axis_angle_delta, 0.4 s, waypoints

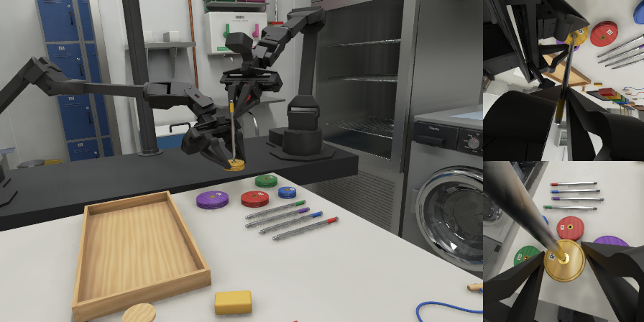R 316 143 71, 63 30 -72, 46 -89 3, 47. L 311 150 181, 41 -62 -67, 84 55 0, 7. Camera 1004 -85 294, -90 32 -29, 35 94 -5

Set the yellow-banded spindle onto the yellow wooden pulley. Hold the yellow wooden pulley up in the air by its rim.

right position: -0.1 0.0 -0.2; rotation: -0.74 0.58 0.35 0.3; gripper: 4.2
left position: 0.0 0.0 -0.2; rotation: 0.09 -0.06 -0.99 20.1; gripper: 0.2
